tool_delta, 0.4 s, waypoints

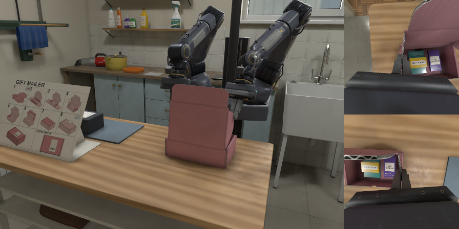R 8 313 1020, -9 97 -24, -96 -2 28, 2. L 231 311 925, -30 83 -47, -83 2 55, 2. Base. Camera 498, 0 32 95, 100 -1 0

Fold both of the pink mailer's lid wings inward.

R520517523495524525498 L517533533512524478498 B500500500
